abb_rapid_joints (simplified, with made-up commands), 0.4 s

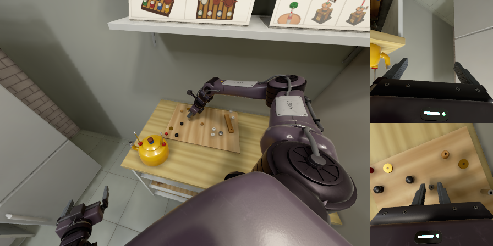R joints 86 67 -107 78 -44 8 -101, 589 -422 66, 40 18 -90, 42 -91 0, 27. L joints -42 10 -3 133 0 -28 0, 426 202 86, 88 -9 -47, 16 98 9, 110. Torso joints 799. Base. Head -35 48. Camera 118 -47 648, 55 -38 -74, -57 -82 0
T_ROB_R: MoveAbsJ [85.6,66.5,-106.8,77.6,-43.8,8.0,-100.8], v10, fine, tool0;
T_ROB_R: g_MoveTo 27.2;
T_ROB_L: MoveAbsJ [-42.4,10.1,-2.9,132.7,0.0,-27.8,0.2], v10, fine, tool0;
T_ROB_L: g_MoveTo 110.0;
Set_torso [798.5];
Set_base [0.0,0.0,0.0];
Set_head [-35.1,48.0];

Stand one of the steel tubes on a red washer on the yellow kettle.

T_ROB_R: MoveAbsJ [83.0,65.5,-107.1,76.3,-40.9,7.9,-100.9], v60, fine, tool0;
Set_base [-0.1,-0.1,0.0];
Set_head [-35.0,47.9];
